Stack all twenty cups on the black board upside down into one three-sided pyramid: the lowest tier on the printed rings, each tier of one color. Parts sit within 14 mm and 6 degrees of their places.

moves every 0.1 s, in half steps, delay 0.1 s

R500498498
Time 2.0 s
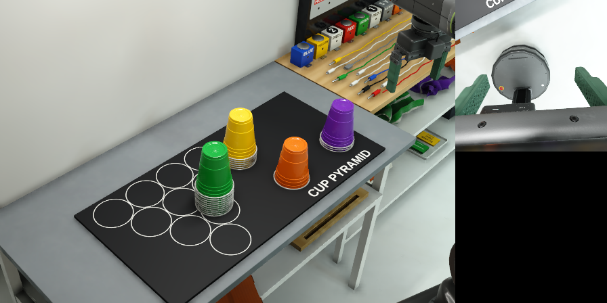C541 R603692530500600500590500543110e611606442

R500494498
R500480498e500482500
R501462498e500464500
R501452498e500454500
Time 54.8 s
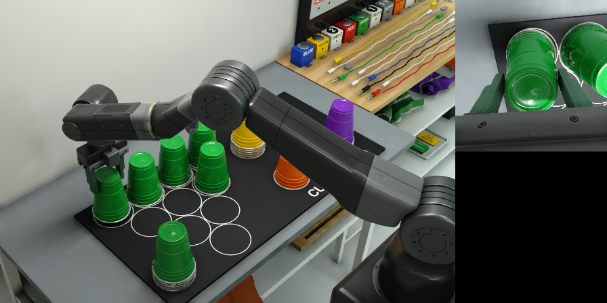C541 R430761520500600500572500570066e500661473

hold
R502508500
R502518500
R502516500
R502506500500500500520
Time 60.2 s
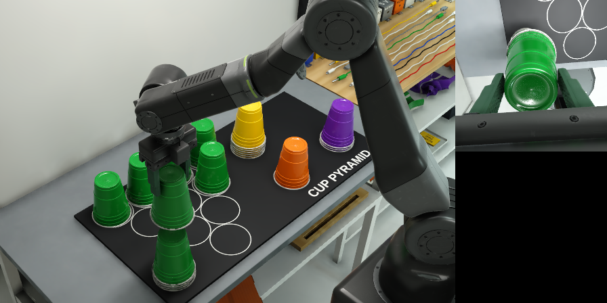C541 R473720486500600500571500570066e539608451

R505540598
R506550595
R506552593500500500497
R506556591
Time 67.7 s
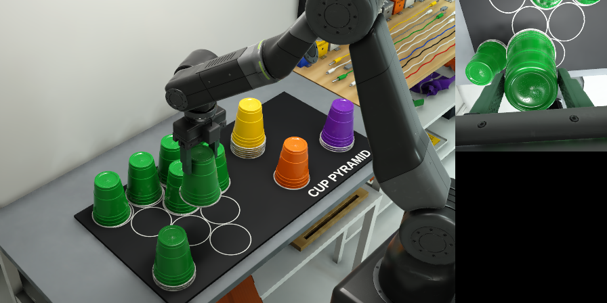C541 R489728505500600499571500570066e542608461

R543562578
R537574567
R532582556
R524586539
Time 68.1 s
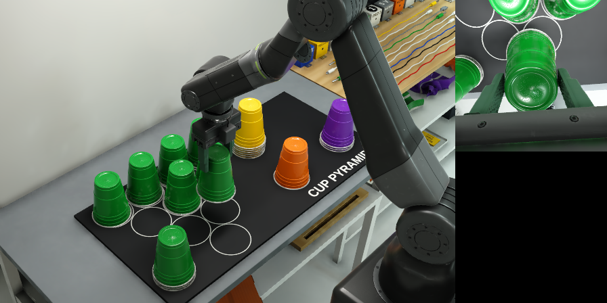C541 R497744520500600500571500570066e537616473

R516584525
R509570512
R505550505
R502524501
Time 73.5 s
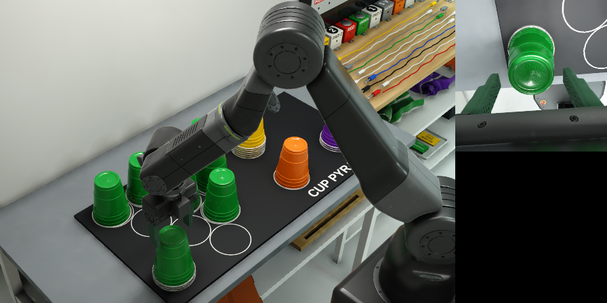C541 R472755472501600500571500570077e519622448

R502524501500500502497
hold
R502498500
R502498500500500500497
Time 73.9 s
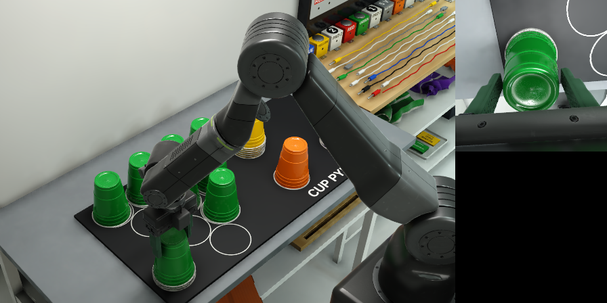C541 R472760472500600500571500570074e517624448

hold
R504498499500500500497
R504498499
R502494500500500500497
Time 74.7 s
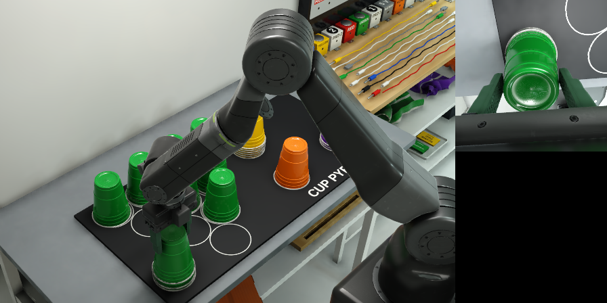C541 R472752472500600500572500570069e522619447

R502402501500500498497
R499396504500500500497
R494396518500500500497
R488406534500500500497
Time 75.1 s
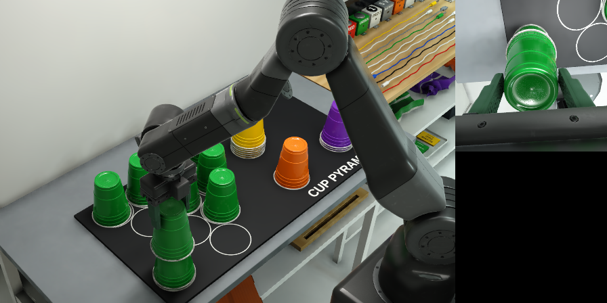C541 R471730474500600500571500570068e535610446

R479440559500500500497
R472480579500500500497
R467522586
R467548584500500500497
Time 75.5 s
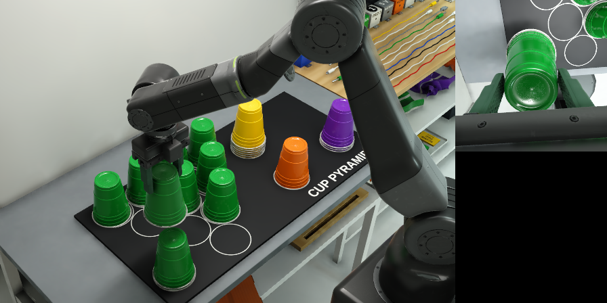C541 R466723487500600500572500570067e532613453

R469564577
R472570573500500500497
R477578565
R479582559
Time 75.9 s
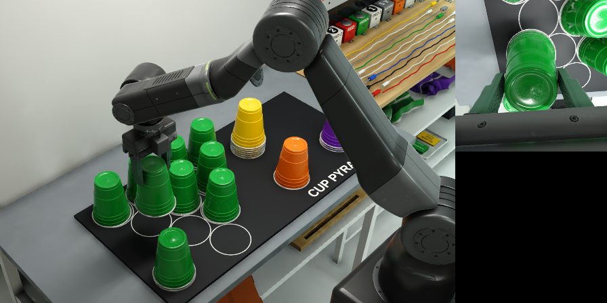C541 R459738503501600499571500570066e520626464

R484584543502500501497
R489582531
R496566515
R499546506
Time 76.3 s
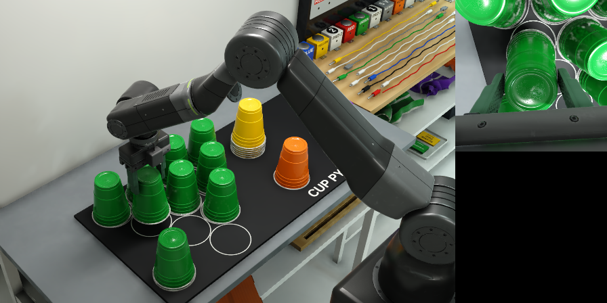C541 R455756512501600500571500570066e512638470

R502522501
hold
hold
R502510500
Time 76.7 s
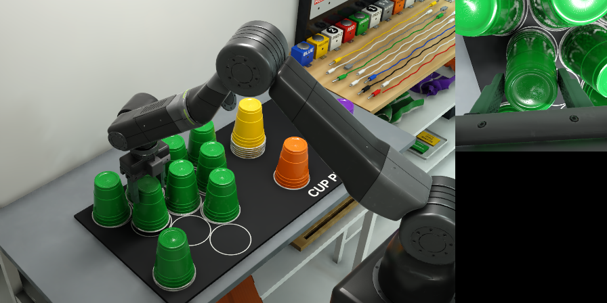C541 R455760512500600500571500570066e511640471

R502520500
R502518500
R502508500500500500520
hold
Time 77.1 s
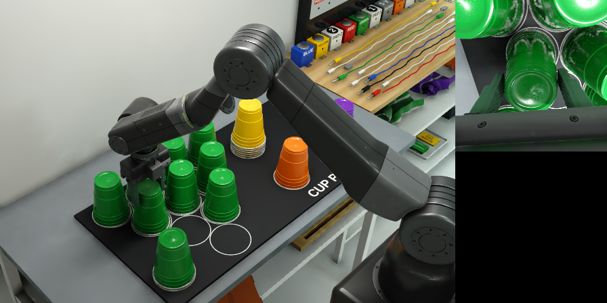C541 R455764512501600500571500570066e510642471

hold
hold
hold
hold
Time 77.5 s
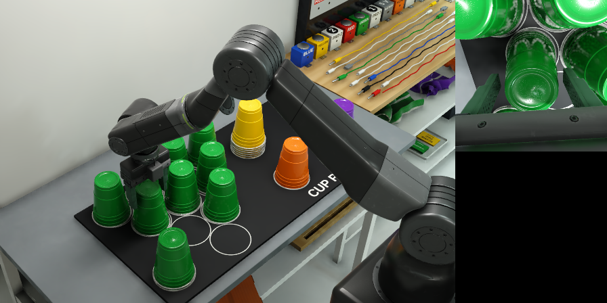C541 R455764512501600500571500570086e509642471

R504496499
R503476497
R506454492
R514436472
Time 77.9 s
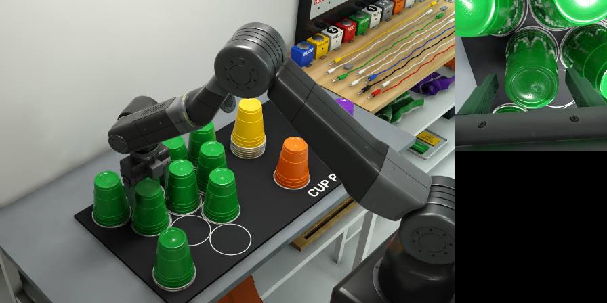C541 R456758511500600500571500570086e511639470

R523430451500500500497
R532444427
R540468408
R544488399
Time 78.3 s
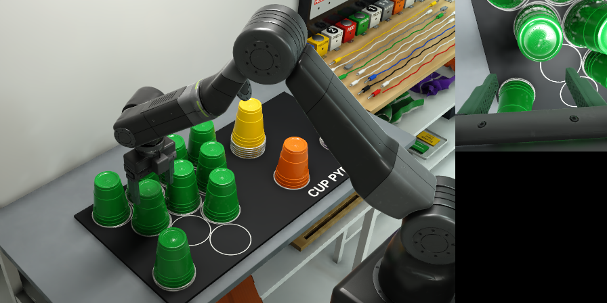C541 R462748497500600500571500570083e519626460

R544498399498500500497
R540504410
R535504424
R525502442
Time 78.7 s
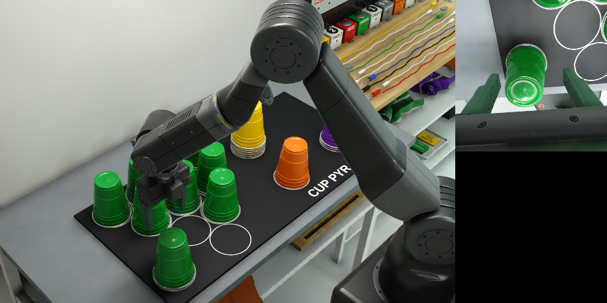C541 R470749478500600500571500570080e523619450

R517500461
R510500481
R506500492
hold
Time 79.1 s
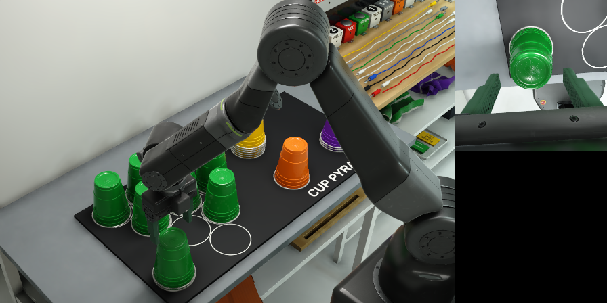C541 R472749472500600500572500570080e524618447

hold
R502528501500500500497
R502558501
R502562500
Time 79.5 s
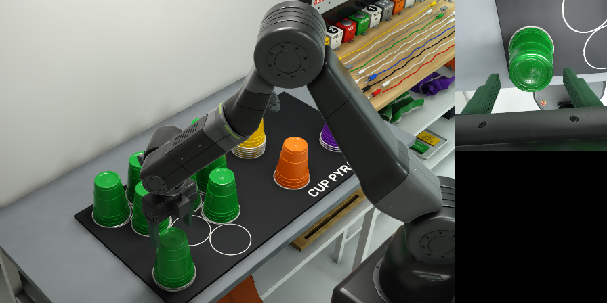C541 R472756472500600500571500570080e520621448

R502546500
R502524500500500500497
R502508501
hold
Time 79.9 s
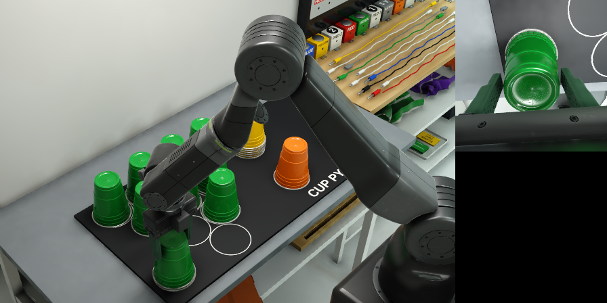C541 R472762472501600500572500570074e516626448

R504498499500500502497
hold
R502498500500500500497
hold
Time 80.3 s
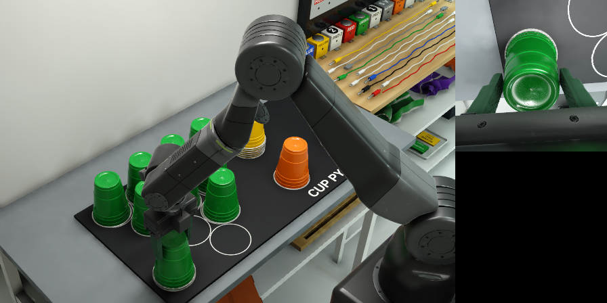C541 R472762472500600500572500570070e516625448

R502494501500500500497
R502478500500500500497
R502458500
R502434500500500502497
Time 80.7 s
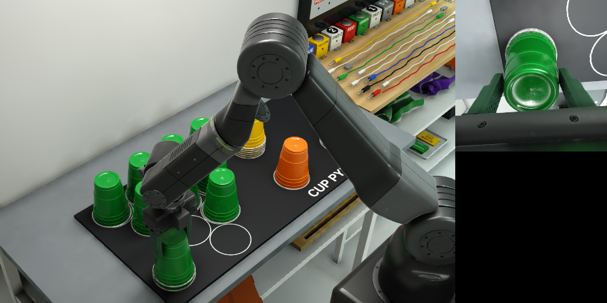C541 R472756472500600500572500570069e519623448

R504416501500500500497
R504402501500500500497
R504398501500500500497
R514400509500500500497
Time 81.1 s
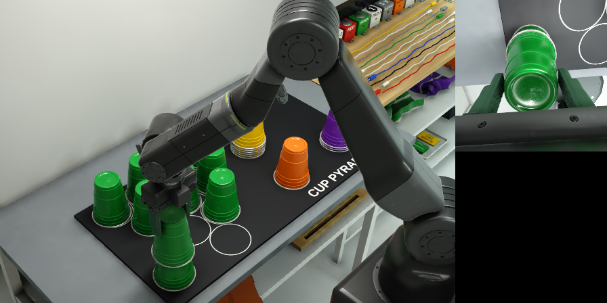C541 R472738472500600500572500570067e531612446

R530410522500500500497
R553440539500500500497
R570478553
R578514557500500500497
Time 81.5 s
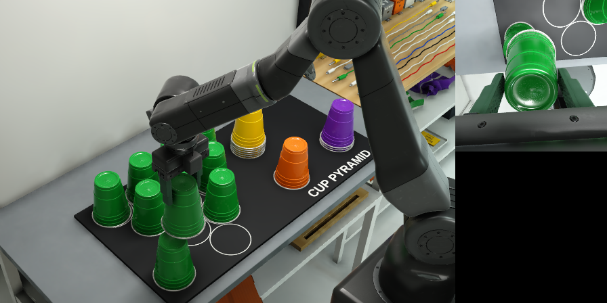C541 R482725480500600500571500570067e543605448

R576536558
R571552555500500498497
R566562550
R558572544
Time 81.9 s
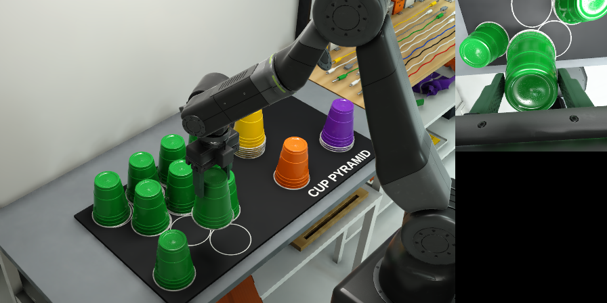C541 R498738493500600499571500570066e543606456

R550580535
R537584524502500500497
R525582517
R514566509
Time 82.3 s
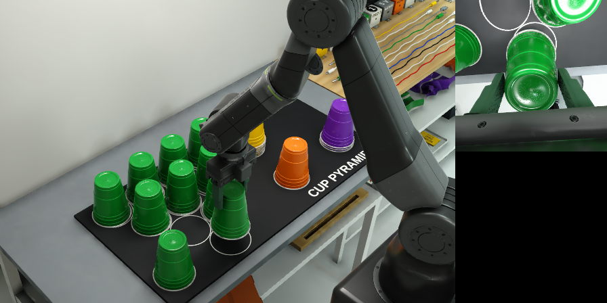C541 R505756498501600500571500570066e534614465

R507546502
R504522499
hold
hold
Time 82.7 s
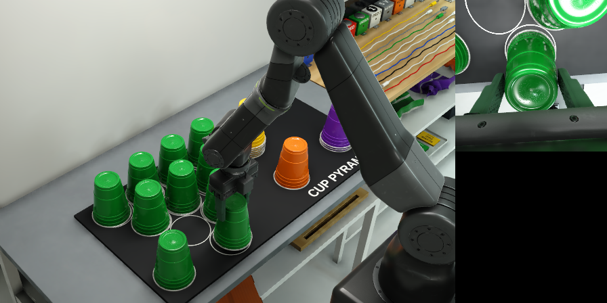C541 R506760499501600500571500570066e530618467

hold
hold
hold
R500500500
R500500498
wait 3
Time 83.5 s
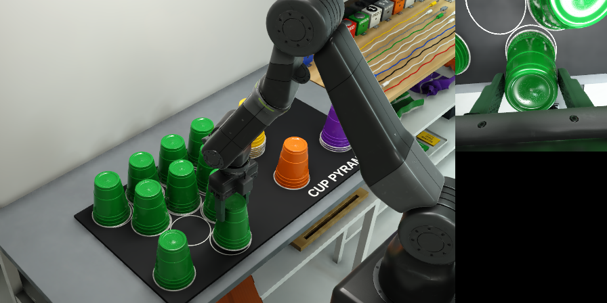C541 R505760498501600500571500570066e530618467

R502510500
R502520500
R502518500
R502508500500500502520
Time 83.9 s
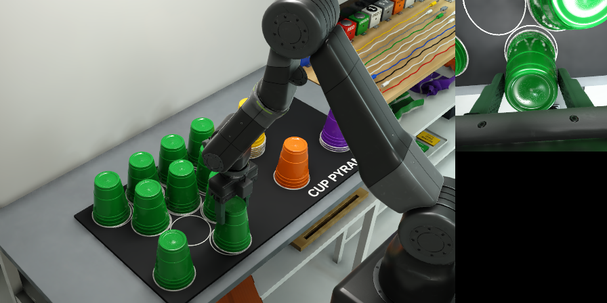C541 R505764498501600500571500570066e528620468

hold
R502500500
hold
R502496500
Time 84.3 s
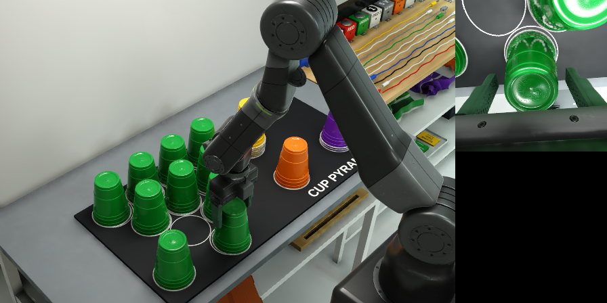C541 R505764498500600500571500570086e528621469

R502478500
R499458496
R494438491
R484426485500500500497
